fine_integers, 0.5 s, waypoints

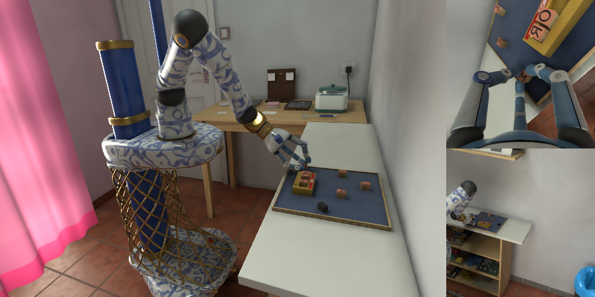R 553 -6 36, 78 -2 -63, -63 3 -78, 20, tips 0 -16 145, 18 8 146, -17 8 146. Base. Camera 667 -813 418, -42 83 -37, 91 42 -8
55280,-586,3599,-16604,17231,-8161,2002,0,-1604,14548,1789,806,14598,-1664,778,14628,0,0,0

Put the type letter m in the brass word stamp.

55302,-576,5843,-16604,17230,-8160,540,0,-1589,14553,1325,703,14449,-1194,679,14480,1,11,0
